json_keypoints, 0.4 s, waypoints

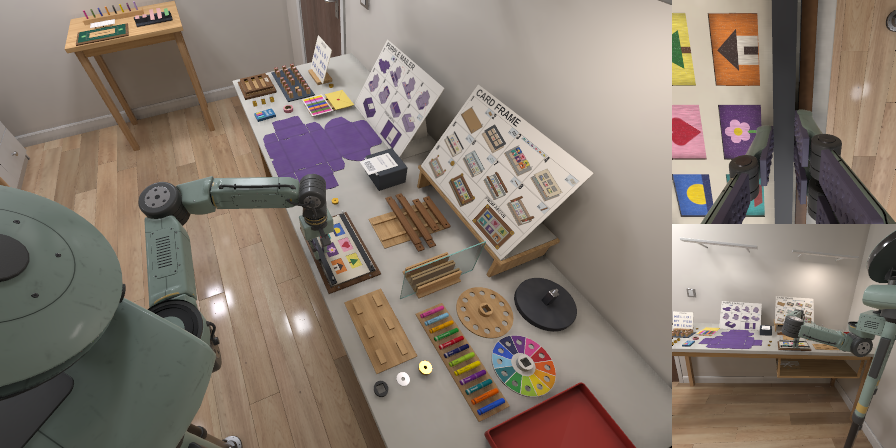R 668 -61 41, 0 0 -100, -73 68 0, 15. Base. Camera 140 -405 920, 56 30 -77, 43 -90 -4
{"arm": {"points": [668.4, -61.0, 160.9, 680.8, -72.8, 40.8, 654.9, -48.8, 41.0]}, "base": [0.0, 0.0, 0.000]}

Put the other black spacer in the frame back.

{"arm": {"points": [668.4, -61.0, 154.9, 678.4, -70.5, 34.8, 657.4, -51.0, 35.0]}}
